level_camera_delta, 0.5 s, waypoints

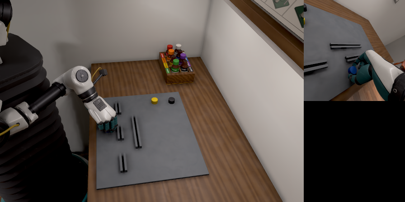R -144 711 631, 0 100 0, 81 0 -59, 16, tips 15 23 124, 15 66 126, 6 44 74, -10 40 66, -21 39 59. Base. Camera 735, 2 67 74, 100 -3 0

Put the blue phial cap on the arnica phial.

R500500500500499500484t501515496i502484496m500500497r500500497l501500497 B500500500
